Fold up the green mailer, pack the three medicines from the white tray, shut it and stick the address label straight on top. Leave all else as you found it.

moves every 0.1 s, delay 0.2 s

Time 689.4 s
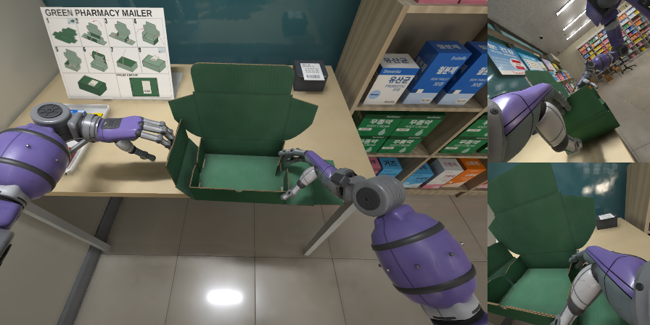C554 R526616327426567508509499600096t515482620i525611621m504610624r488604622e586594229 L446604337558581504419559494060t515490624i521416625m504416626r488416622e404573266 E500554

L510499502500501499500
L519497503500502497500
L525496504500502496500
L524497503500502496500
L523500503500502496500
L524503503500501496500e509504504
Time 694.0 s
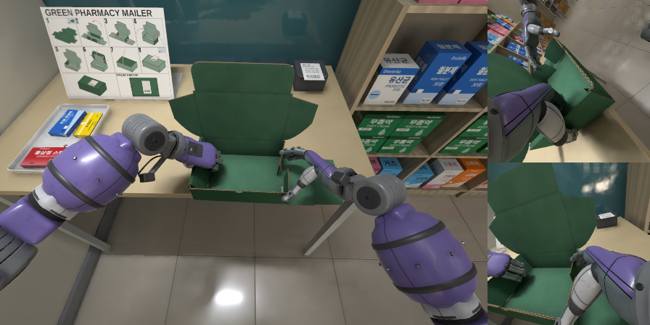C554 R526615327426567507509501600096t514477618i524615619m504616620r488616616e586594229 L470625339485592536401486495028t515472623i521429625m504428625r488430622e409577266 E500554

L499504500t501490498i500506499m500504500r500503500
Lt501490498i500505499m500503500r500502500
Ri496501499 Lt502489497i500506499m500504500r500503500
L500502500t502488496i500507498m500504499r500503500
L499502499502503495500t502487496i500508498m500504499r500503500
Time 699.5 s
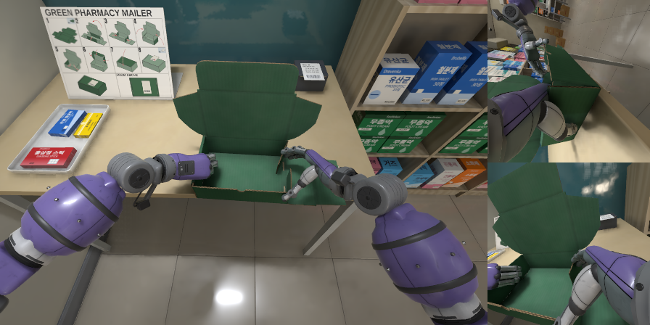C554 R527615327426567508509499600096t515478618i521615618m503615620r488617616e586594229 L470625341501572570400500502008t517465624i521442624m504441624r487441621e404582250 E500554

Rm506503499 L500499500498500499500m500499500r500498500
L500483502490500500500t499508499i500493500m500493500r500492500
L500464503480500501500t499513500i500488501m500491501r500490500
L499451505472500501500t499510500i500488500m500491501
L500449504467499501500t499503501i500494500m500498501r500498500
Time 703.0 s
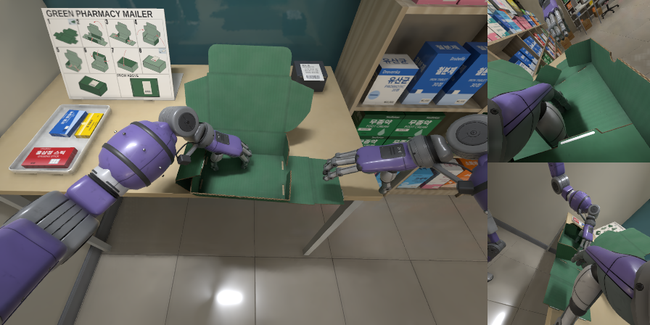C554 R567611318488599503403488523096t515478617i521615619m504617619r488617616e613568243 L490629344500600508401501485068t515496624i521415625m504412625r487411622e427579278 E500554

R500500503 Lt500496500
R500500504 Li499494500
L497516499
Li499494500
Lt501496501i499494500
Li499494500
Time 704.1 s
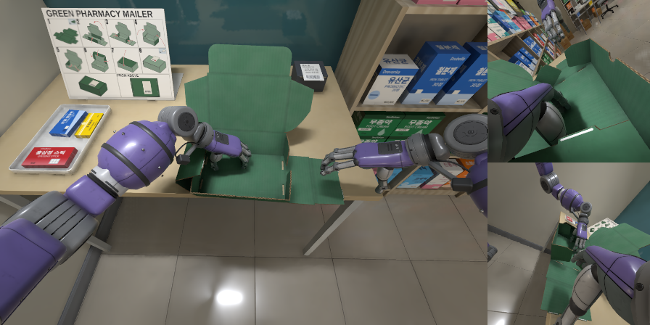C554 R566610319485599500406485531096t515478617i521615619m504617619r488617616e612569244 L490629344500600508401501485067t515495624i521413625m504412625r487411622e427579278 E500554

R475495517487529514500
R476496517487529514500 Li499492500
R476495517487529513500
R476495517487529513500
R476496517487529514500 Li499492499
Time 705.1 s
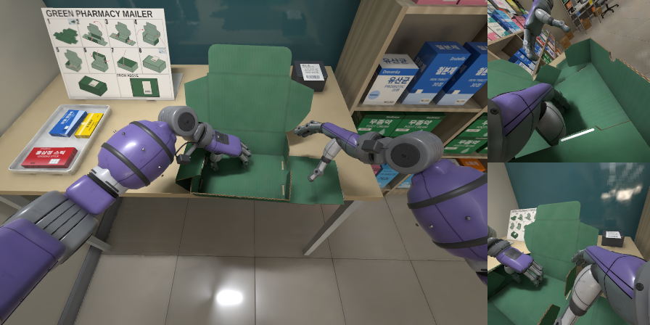C554 R536603336435576501495494600096t515478617i521615619m504617619r488617616e600582244 L489629344499600508401501485068t515495624i520410625m504412625r487411622e427579278 E500554

R488497509493516506500 Lt500494500
R496500504 Lt500496500i500502500m500499500
hold
Lt500497501
Lm500499500
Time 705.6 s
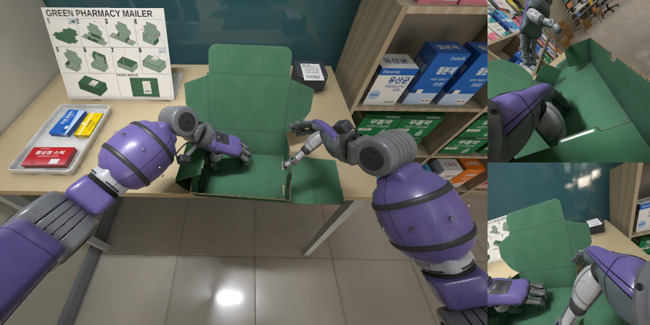C554 R529601340427567512525509596096t515478617i521615619m504617619r488617616e586592245 L490629344500600508401501485068t515496624i521411625m504414625r487411622e426579278 E500554

Li500501501
R499502501 Lt500497500
hold
hold
R500502502
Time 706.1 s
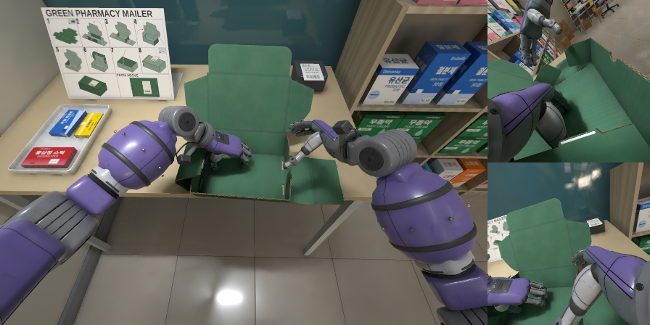C554 R529601340427568512525509596096t515478617i521615619m504617619r488617616e586592245 L490629344500600508401501485069t515496624i521412625m504413625r487411622e427579278 E500554

Lm500499500
Rt501499500i500502499m500501500r500501499
R500508501t500494496i500507495m500506495r500507495
R500519499t499489491i500512490m500511491r500512490
R499526497500499500500t499489491i500512490m500511491
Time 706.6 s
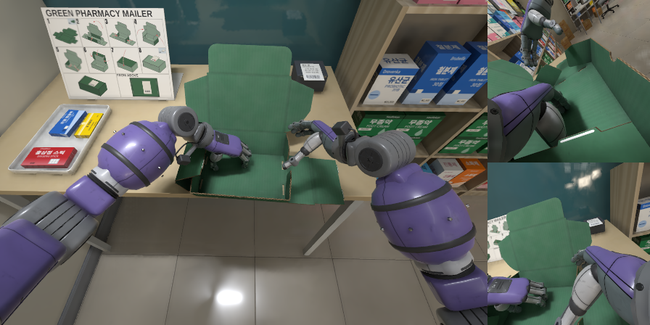C554 R529602340427567512524509597096t515477617i521617618m504617619r488618615e586592245 L490629344500600508401501485069t515496624i521411625m504412625r487411622e426579278 E500554

R499527495t501494494m500508494r500507494
R498519496500498501500t501497496
R497510497500496501500
R496503499500495500500
R496501500500495500500
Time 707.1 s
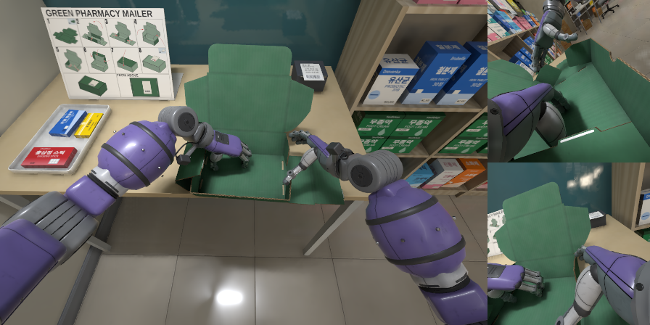C554 R528612337426567510522509597096t515464607i521630607m504630609r487630605e585593240 L490629344500600508401501485069t515496624i521411625m504412625r487411622e426579278 E500554

R497502497500496500500
R498503493
R498504491
R499503490499500500500m500499500
R499504490498500501500
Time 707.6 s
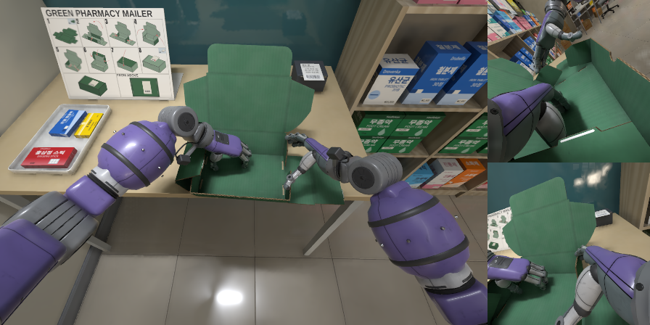C554 R526613334426567506516508598096t515464606i522630607m504631608r487631605e587592240 L490629344500600508401501485069t515496624i521411625m504412625r487411622e426579278 E500554

R499504490i499498501
R499504490498500500500
R499504491498500500500i498498501
R499504494
hold
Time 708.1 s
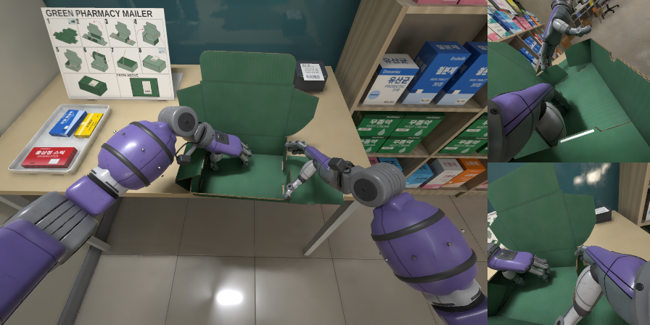C554 R526614328426567505516510598096t515464606i522630606m504630608r487631605e588593235 L490629344500600508401501485069t515496624i521411625m504412625r487411622e426579278 E500554

R500502501i497498501
hold
Ri497498502
R499502499
R498502497500499500500
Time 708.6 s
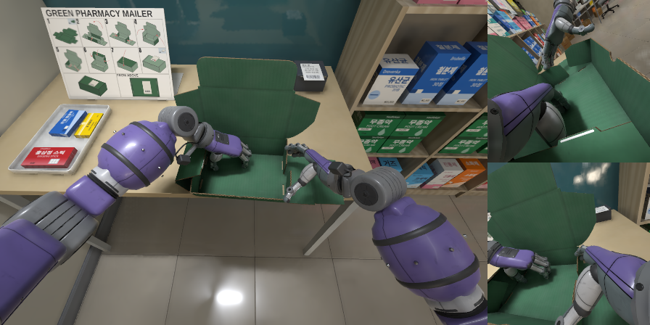C554 R526614327425566505516510598096t515464606i522630606m504630608r487631605e588593233 L490629344500600508401501485069t515496624i521411625m504412625r487411622e426579278 E500554

R498504497503499500500
R498507498506499499500i497498501
R499508500507500499500i498498501
R500509500507500499500t500501501i499496503m500499501r500498501
R500507501505500500500t500506507i500491507m500493506r500493506
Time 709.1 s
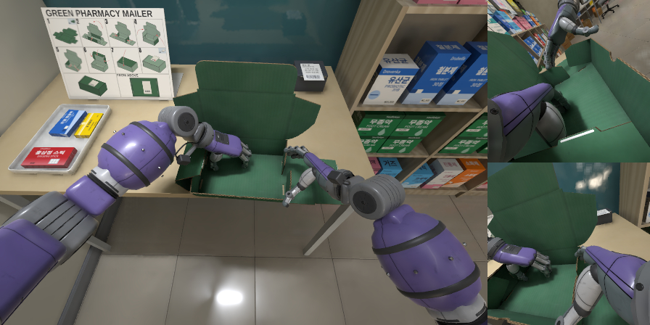C554 R525616325426567508515504599096t515464606i520630607m504630608r487631605e588593230 L490629344500600508401501485069t515496624i521411625m504412625r487411622e426579278 E500554

R500504503502500500500t500512510i500487511m500488510r500488510
R500502504i500486510m500488509r500488509
R500503505t497512508i499489507m501488509r500488508
R500503505i499490505m501495503r500494504
R500504505t497501501m501494503r500496502
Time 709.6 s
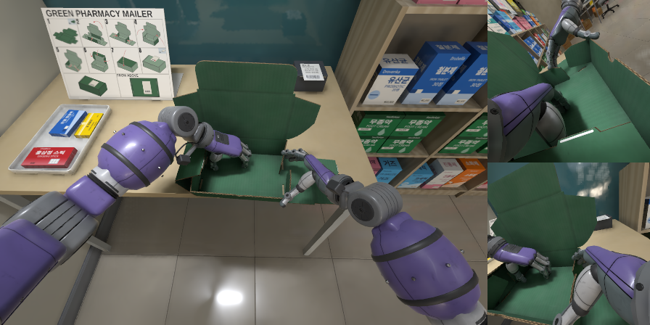C554 R526617326426566513515497599096t518468611i522621616m503620617r487619614e588593228 L490629344500600508401501485069t515496624i520411625m504412625r487411622e426579278 E500554

R500504505t497500498i498495502m500499499r500496502
R501504505500500500500t497501500i498495502m500499500r500497502
R501503505t496503501i498492503m500498501r500497502
R501503505t496504502m500497502r500496502
R501503505i498494503
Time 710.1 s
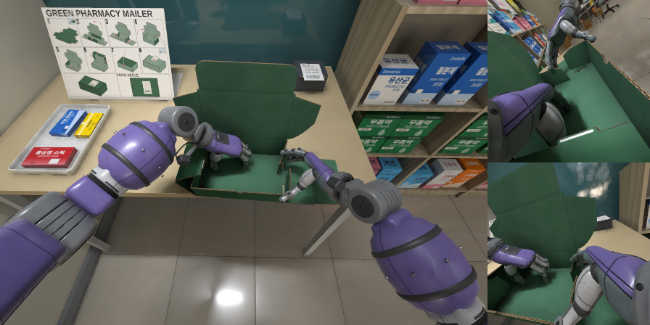C554 R526616328426566513515497599096t519473614i523614620m504614620r488610620e588593229 L490629344500600508401501485069t515496624i520411625m504412625r487411622e427579278 E500554

R502503505
R502502505t497504502i498494503m500497502r500498500
R502502505t497504502i497494502r500497500
Rt498504502i497494502m500497501
Rt498505502i498494502m500497501r500498500
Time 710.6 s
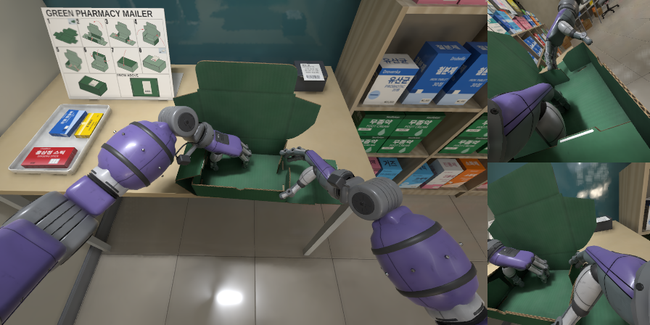C554 R527616329426566514515496599096t517478617i523608623m504609623r488605621e588593230 L490629344500600508401501485069t515496624i520411625m504412625r487411622e427579278 E500554

Rt499506502i498494502m500497501r500498500
R500503502499500500500t499507502i498493502m500497501
Rt499506502i498493502m500497501r500498500
Rt499503501i498495502r500498500
Ri498494502m500497501r500496500
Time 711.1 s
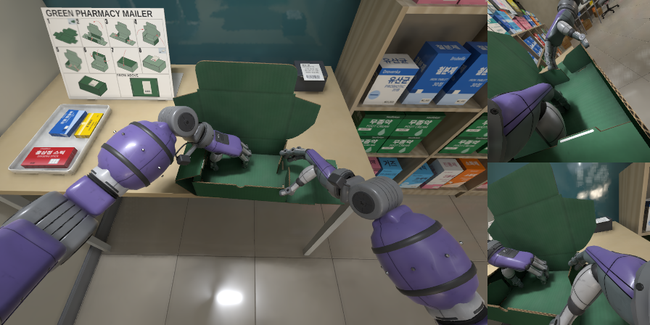C554 R527616330426566514515496599096t516485620i523604624m504605625r488602621e588593230 L490629344500600508401501485069t515496624i520411625m504412625r487411622e426579278 E500554

Rt500499500i498495501r500496500
Rt500498500i498496501m500499500 L499512498
Rt500498500 L500507497
L502501497
L504495497i501500500
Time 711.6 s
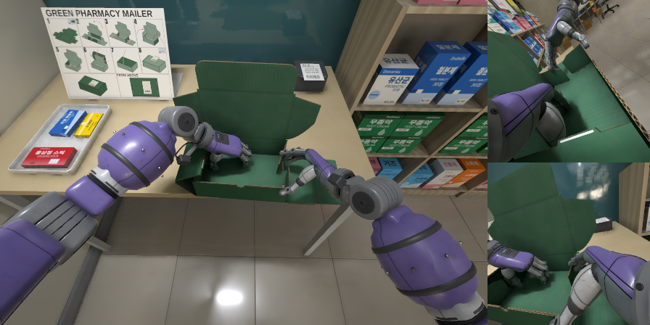C554 R527616330426566514515496599096t516484620i523604625m504602626r488597621e588593230 L490629344500600508401501485069t515496624i520411625m504412625r487411622e426579278 E500554

L503477497
Rt499500500i497497501 L500456499500501500500t500501500
L496444500500501500500
L495443500500501500500
R500504500 L483454501499501495500t500504500i500497500m500496500r500496500
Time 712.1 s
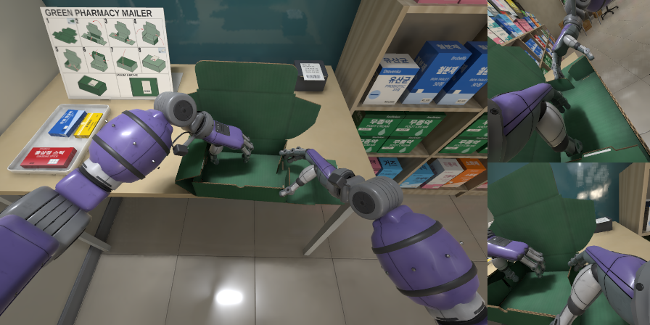C554 R527615329426566514515496599096t515482620i523604625m504602626r488597621e588593230 L491616342499600508401501485067t515494624i521412625m504412625r487411622e424577278 E500554

Rm500501500 L464471503499501487500
L447488505499501480500
L441496506499501477500i500499500
L455499505499500482500
L479501503
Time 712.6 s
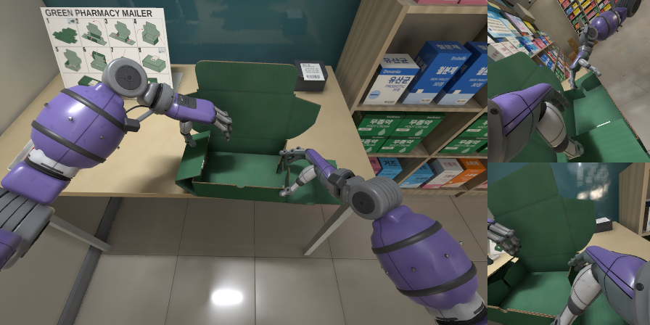C554 R527616329426566514515495599096t515481619i523604625m504602626r488597621e588593230 L475599343519598508403520487074t515498624i521409625m504408625r487408622e414572276 E500554

L497502501
hold
hold
L500501500500500500500
L496505501500501496500
L483518503499504485500
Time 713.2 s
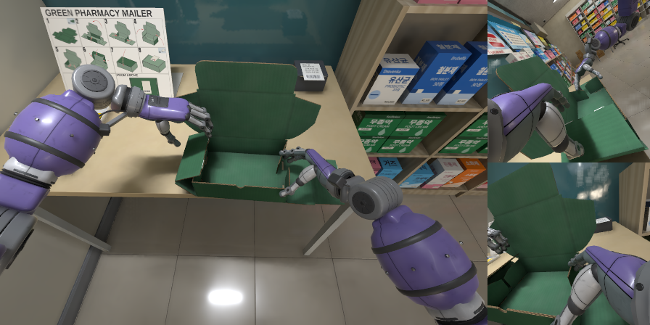C554 R527616329426566514515495599096t515481619i523604625m504603626r488597621e588593230 L467599344530595507406531487075t515498624i521408625m504408625r487408622e409573272 E500554

L474530504499505476500t500499500i500501500m500501500r500501500
L484530502501503478500
L500522500502500486500
L508518499501500491500
L508516499500500492500t500495500i500504500m500503500r500503500
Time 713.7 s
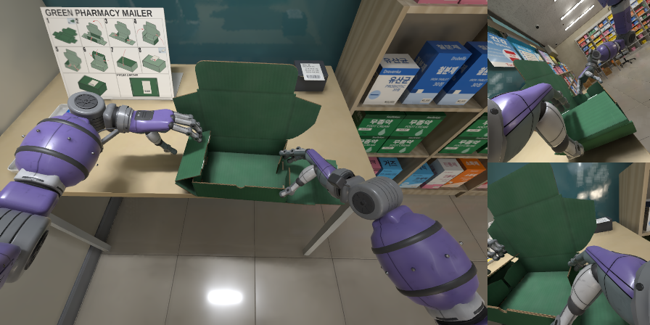C554 R527616329426566514515495599096t515481619i523604625m504603626r488597621e588593230 L461606345552585505415552491074t515498624i521409625m504409625r487408622e414576272 E500554

L504510500500500494500t500494500i500505500m500505500r500505500
L501504500500501497500t500494500i500505500m500505500r500505500
Li500504500m500505500r500505500
L501500500500501499500t500492500i500505500m500502500
L500501499500501498500t501484499i500509500m500504500
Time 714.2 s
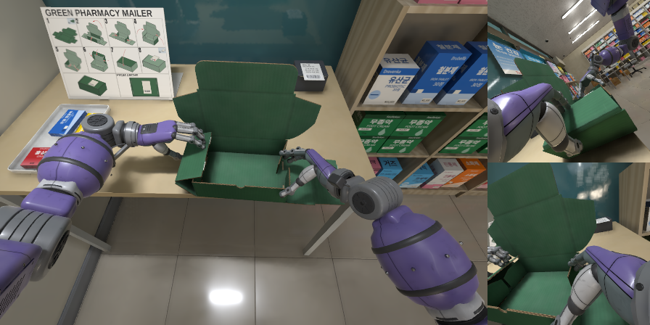C554 R527616329426566514515495599096t515481619i523604625m504603626r488597621e588593230 L464613344565576506425565493063t515492624i521414625m504413625r487413622e419579273 E500554

Ri498498501 L501500499500501499500r500505500
Ri498501499m500503499r500504500 L505500499500502504500t500504500i500499500m500502500r500502500
Rt501500500i498508496m500508497r500512498 L510500499500504509500i500497500m500501500r500502500
Rt500499500i498509495m500510496r500515496 L512500499500505511500t499510501m500501500
Ri497507496r500511497 L512500499501504511500t500503500
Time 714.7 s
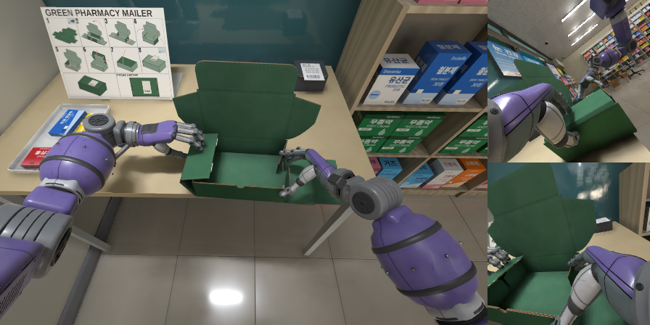C554 R527616329426566514515495599096t515481619i524604625m504603625r488598621e588593230 L465613344565576504424565495044t515480624i521422625m504418625r487419622e419579273 E500554

Ri497508495 L512503499503502509500
Rt500502500i496509493 L512506498505501506500t500496500i500503500m500503500r500503500
Ri496510492 L511508497506500505500t501492500i500504500m500502500r500506500
Ri496507492 L509508497507498504500t501492500
Ri496505495 L507509498509496503500t501492500i500505500m500502500r500504500e494507485
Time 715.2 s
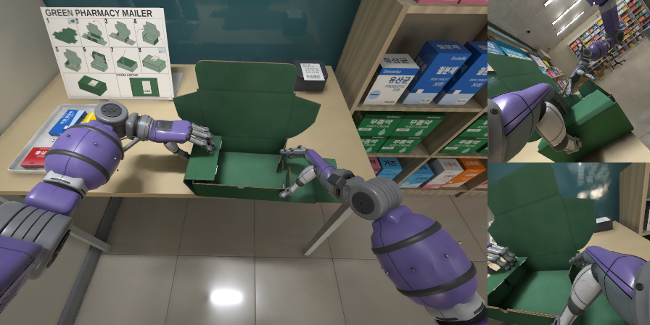C554 R527616329426566514515496599096t515480619i523612622m504613621r488613618e588593230 L470614343551586504414551501054t515488624i521420625m504419625r487420622e419579273 E500554

Rt500504501i498501500m501498500r500497502 L504510498509496501500i500505500r500503500e494508484
Rt500512504i499493505m501495501r500499500 L502507498506498500500m500503500r500503500
Rt500523506i499486507m501492502r500501499 L501504499502499500500t500494499i500505499r500503500
Rt500527505i499483507m500492502r500499501
Rt501521503i498488504m500496501 Lt501494499m500502499r500502500
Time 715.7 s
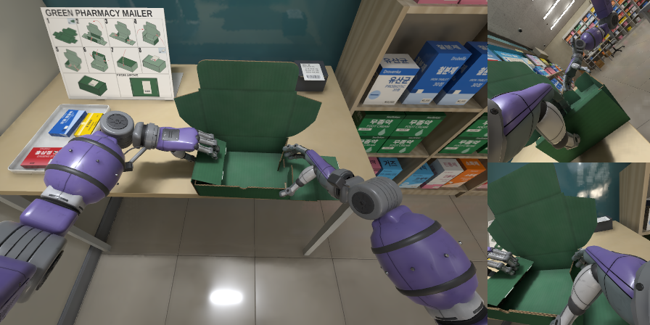C554 R527616329426566514515496599096t515484620i522619616m504612621r488612619e588593230 L473618343547587518412547504044t515482624i521423626m504423625r487427622e417582267 E500554

Rt500507501i499496501r500497502 Lt501497500m500501500
Rt500479497i500506500m500503501r500497501 Lt500499500i500502500m500501500r500502500
Rt501469493i500510498m500508499r500503498 Lt500500501
Rt500478494m500509498
Rt500492496m500508497
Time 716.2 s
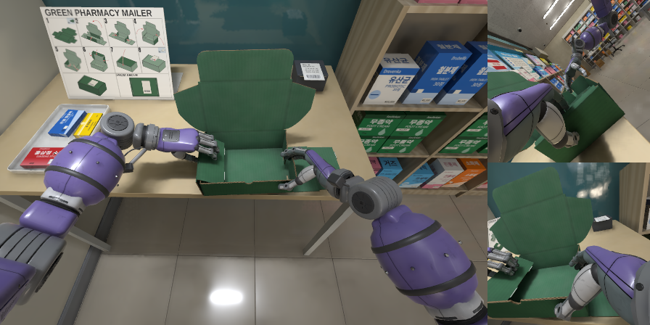C554 R527616329426566513515497599089t515501625i521605622m504606623r488610620e588593230 L473618342546587519412547503039t515479624i521426625m504425625r487430622e417582266 E500554

Lt500500499i500501500
Rt500501500
Rm501502499 Lt500501500
R500498500
R501491500m501501499
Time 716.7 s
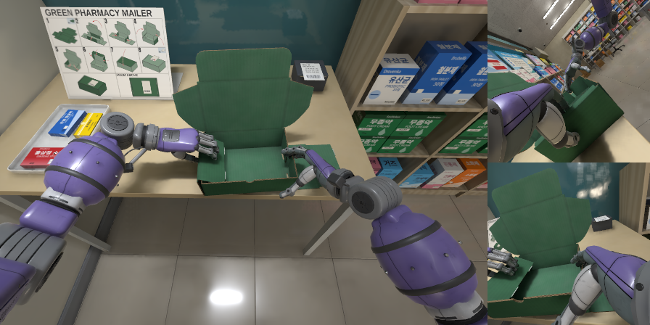C554 R527616329426566513515497599096t515480619i521613620m504615621r488614618e588593230 L473618342546587519412547503039t515480624i521425625m504425625r487431622e417582266 E500554

R501485500 L500501500
R501482500m500499500
R500484502501496498500t500503502i500496502m499496502r500495503
R495488506506486492500t500508505i500491505m499490506r500490504
R491493511509476487500t500511505i500489505m500488505r500487503
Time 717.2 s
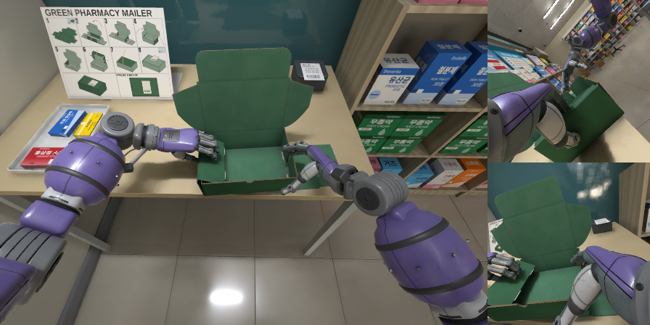C554 R527612329426566513515497599096t515481619i521613620m505616620r488614618e589592230 L473618342547587519412547503040t515481624i521425625m504425625r487431622e417582267 E500554

R490496513511471484500t500511504i500488503m500488503r500488501
R491497513511471484500t500511502i500491501m500488500r500489500
R490496512511471484500i500490500m500489500r500489500
R489495512511471484500t500508500i500491500m500489500r500495500
R488496511511471484500t500508499i500496500m500495500r500496500
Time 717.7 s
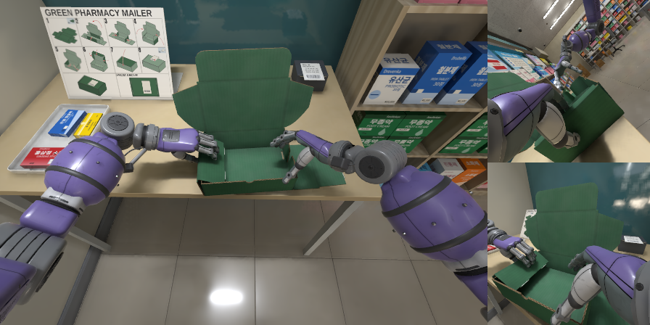C554 R524608333440580498474483595088t515495625i521597626m504599625r488597622e598583248 L473618342546587518412547503040t515481624i520425625m504425625r487431622e417582266 E500554

R488496511512471484500t500502500i500497500m500497500
R489497511512471484500t500502500i500499500
R489496511511471484500t500502500i500498500m500498500
R488497510511471484500t500498500i500501500m500499500
R488497510511471484500t500499500i500501500
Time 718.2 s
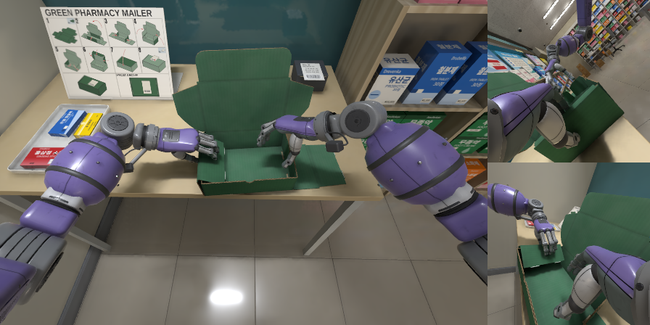C554 R519607339469595492426481564071t515503625i521588626m504589625r488589622e593576268 L473618342546587519412547503040t515481624i520425625m504425625r487431622e417582267 E500554

R488497510512471484500t500508500i500495500m500497500
R490497508510475486500t501518499i500490499m500495499
R494498504506485492500t500498500i500501500m500501500
R498500501502495497500t500497500i500502500m500499500r500496500
R501501500t500492499i500506500m500503500r500499500 Lt500501500i501500500r500497500
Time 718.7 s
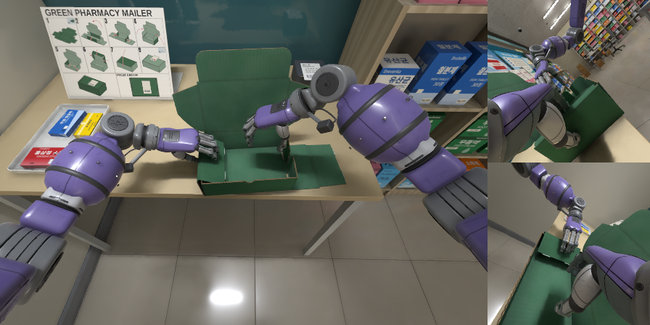C554 R514605344498600503402497518057t515512625i521583625m504585625r488589622e583568284 L473618342546587518412547503040t515481624i520425625m504425625r487431622e417582267 E500554

R500506501t500497499m500502500 Lt500503500i501497500m500497500r500491500
R499524506 Li501496500
R499543509
R499552511 Li500498500
R500547510 Lt500501500
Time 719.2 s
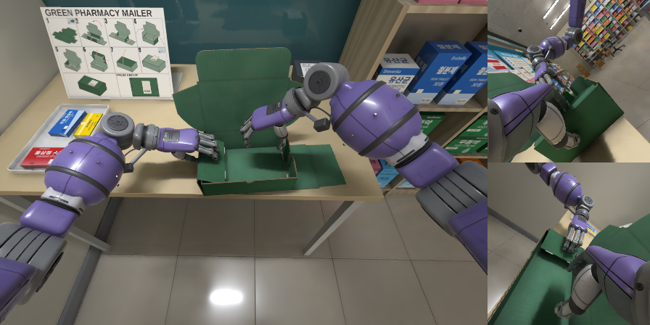C554 R514607345501600505401500513067t515506624i521588625m504588625r488588622e581569285 L473618342546587518412547503044t515482624i521423625m504424625r487425622e417582267 E500554

R500533506 Li499500500
R500522502
R499516500 Li500501500
R500514500 Li500502500
R501515499
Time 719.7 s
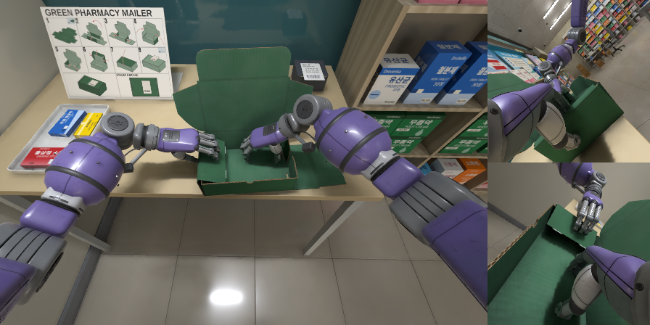C554 R514629349500600505401500513067t515506624i521588625m504588625r488588622e574574284 L473618342546587518412547503048t515484624i521420625m504422625r487422622e417582267 E500554

Li500502500
Rt499503501
Ri500503500 Li500503500
Rt499504501i500504500 L500500502
Ri500504501 L500500502500499500500
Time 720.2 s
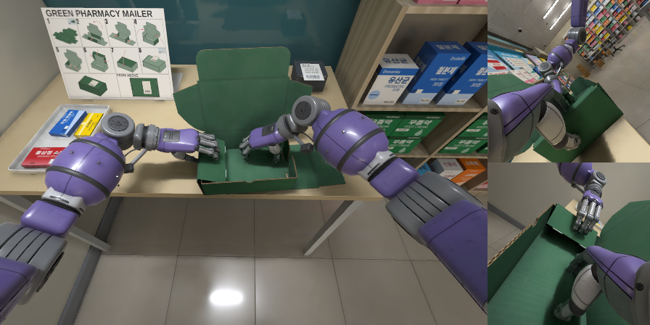C554 R513629350500600505401499513069t515503624i521586625m504588625r488588622e573574285 L473619343547587519412547503047t515484624i521421625m504422625r487422622e417583267 E500554

Rt499505501i500505501 L501501503500495499500
L502502504500491497500i501503500
Ri500506500 L503502504500489496500
R502516499t499503500 L503502504500490499500t500497500i500501500m500503500r500503500
Rt499504500i500501500m500499500 L504502503500494508500t501492499i499503500m500502500r500506500
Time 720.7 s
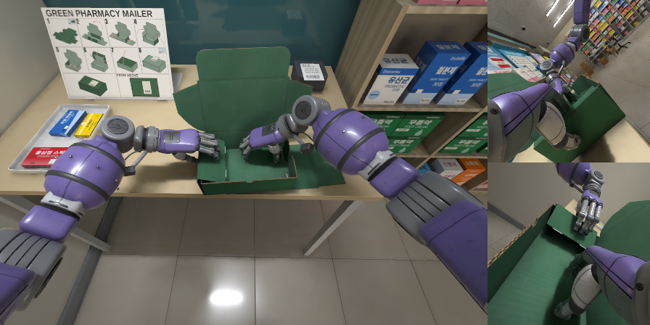C554 R513629350500600505401499513068t515504625i521586626m504588625r488588622e573574285 L473618343547586521412548499047t515484624i521422625m504422625r487422622e417584265 E500554

Rt500508500i500497500m500497500 L504503503500498515500t501491499
Rt500510500 L504503503500499518500i500505499m500501500r500504500
Rt500509500i500498500m500499500 L504503502501499519500i500505499r500503500
Rt500507500i499499500m500501500 L503504502502499519500t500494500m500502500
Rt499506500i499500500 L502505501502500519500t499494499
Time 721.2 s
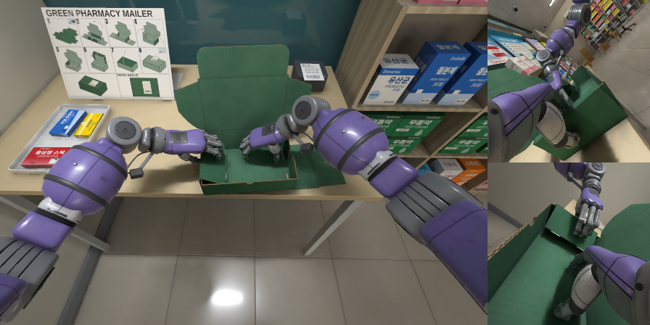C554 R513629351500600505401499513067t516503624i521585625m504586625r488588622e573574285 L475620344531592526407534489041t515480624i521425625m504424625r487428622e414583263 E500554

L500507501502499519500
Rt500505500i500501500m500501500 L499510501503498519500
Rt500504501 L499515500503497519500i500504500
Rm500501500 L497518500503496518500
L495519500502495516500t501495499i501505500
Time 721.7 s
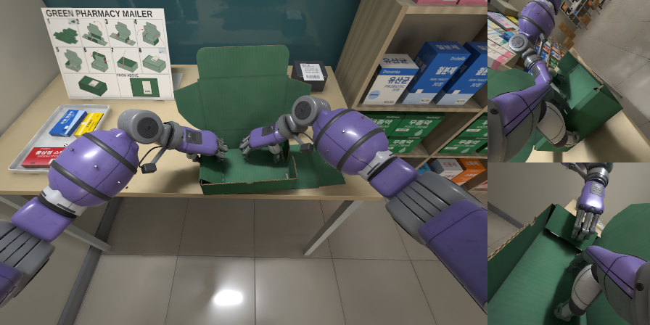C554 R513629351500600505401499513068t515503624i521586625m504586625r488588622e573574285 L475621344502595530401506488037t515478624i521426624m504426625r487430622e413580267 E500554

L494521501500495515500
Rt500503500i500501501 L492521501498496513500
L491521501497497511500
Rt500502500m500501500 L489520501
L488520501496498506500
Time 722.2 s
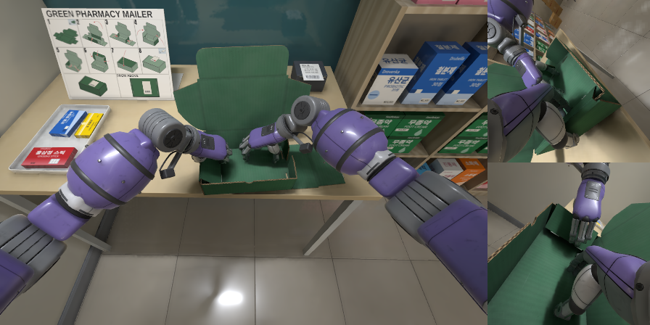C554 R513629351500600506401500513068t515504624i521587625m504587625r488588622e572574286 L475623344477590536403483481044t514481624i520422625m503422625r487430622e416581270 E500554

hold
L487520500497499505500
L486520500500502500500
L485519500502504496500
L485518499504505494500
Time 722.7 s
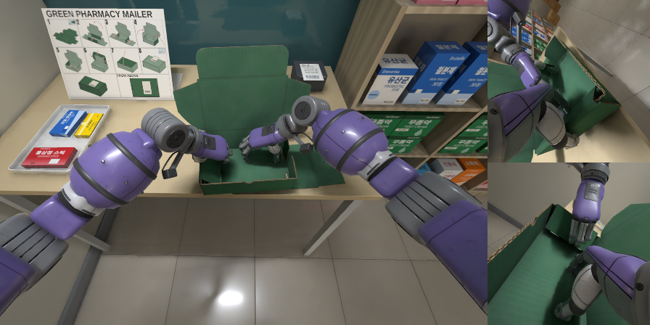C554 R513629351500600506401499513068t515504624i521586625m504588625r488588622e572575285 L475623344476590536404482480044t514481624i520422625m503422624r487430622e416581270 E500554

L486517499505506493500
L487515499505506492500t501496500
L488514500505506492500r500501500
L489513500505507492500
L489511499505507491500
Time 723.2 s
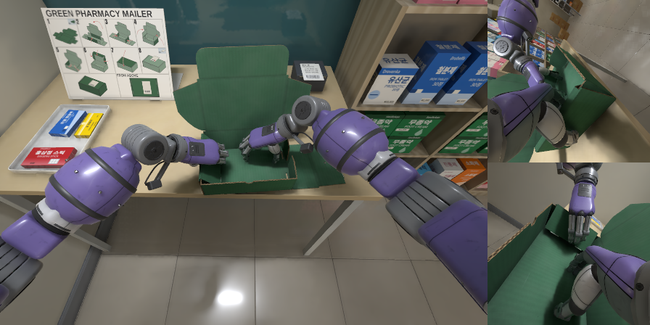C554 R513629351499600505401499513068t515504624i521586625m504588625r488588622e572574285 L474624344496588548401501490041t515476623i520418625m503421626r487429622e409581261 E500554

L489510499506507491500
L490509499505506492500
L491507499503504496500t500498500i501513500
Lt500497499i501514499m501507498
Lt500496499i501515498r501503499
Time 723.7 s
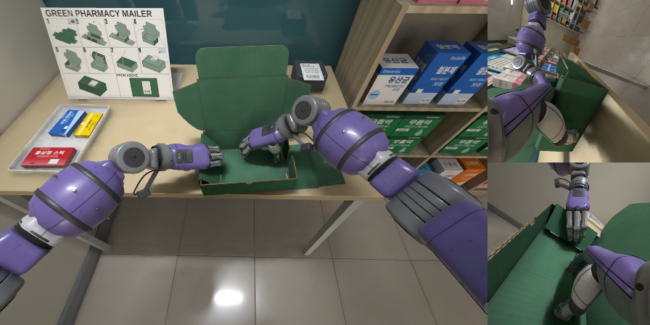C554 R513629350499600505401499513068t516504624i522587625m504588625r488588622e572574285 L473625344518580557402520502041t515474623i520416625m503421626r487427622e406582255 E500554

L494506500499500501500t500496499i501516498r501504499
Lt500495499i501516498m500507498
Lt500494499i501517499m500507499r500503499
L494505499498500500500t500496499i501511499m500505499r500502499
L494502500494501497500t500499500i500503500m500501500r500501500
L495500501490502494500t500501500i500499500m500499500r500499500
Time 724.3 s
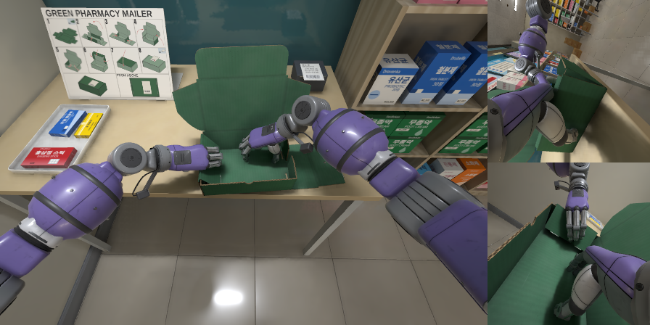C554 R513629350500600505401499513068t516504624i522587625m504588625r488588622e572574285 L473625344520579558402522504038t515473623i519417626m504421626r488428622e406582255 E500554

L497497501489503493500
L498495502489503492500
L499495503489502491500
L501495503489502491500
L502495503489502491500m501502500r500502500
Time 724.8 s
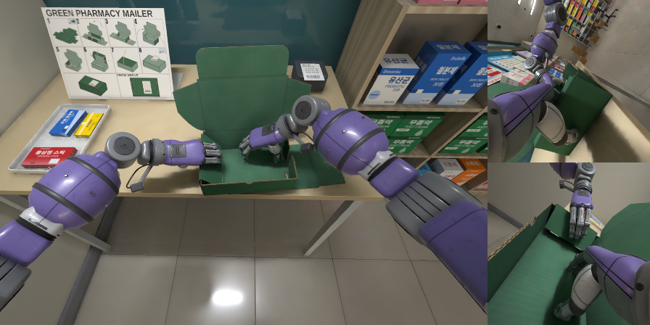C554 R513629350499600505401499513068t516504624i522586625m504588625r488588622e573574285 L472623343531584544406533503041t515474623i519415626m503419626r487425622e408581258 E500554

R503514499r500501500 L502495503489502492500i500501500r501503500
R503509498t499501500i499503500m500501500r500502500 L502495503489502492500i500503500m500501500
R503504498t499499500i499504500m500503500r500503500 L502495503491502492500t501495499i500504500
R502498498t500497500i500505500m500504500r500504500 L502497502494501495500t501493499i500504500
R501489497t500497500i500504500m500502500r500502500 Lt501491499i500504500m500501500
